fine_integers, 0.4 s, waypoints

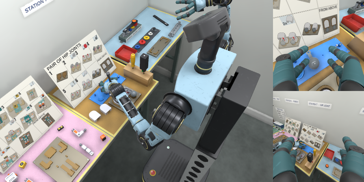R 328 -329 520, 84 45 -29, 49 -87 7, 112, tips 19 -66 131, 19 66 131, -19 66 131, -19 -66 131. L 570 9 93, 69 -42 -58, -52 -86 1, 48, tips 19 32 131, 19 -32 131, -19 -32 131, -19 32 131. Base. Camera -69 662 1155, 34 -52 -79, -84 -55 0
32785,-32878,51966,-22497,-6590,-16972,11170,1858,-6586,13115,1857,6569,13122,-1857,6569,13122,-1857,-6570,13121,57041,865,9301,24979,-6865,12755,4751,1856,3169,13128,1857,-3202,13098,-1857,-3187,13090,-1857,3191,13121,0,0,0

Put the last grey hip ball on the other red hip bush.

32731,-32880,51977,-22490,-6588,-16959,11170,1858,-6583,13116,1857,6567,13122,-1857,6567,13122,-1857,-6567,13122,58664,1646,7784,25032,-6729,13058,4794,1856,3189,13130,1857,-3235,13102,-1857,-3176,13102,-1857,3171,13131,-11,11,0
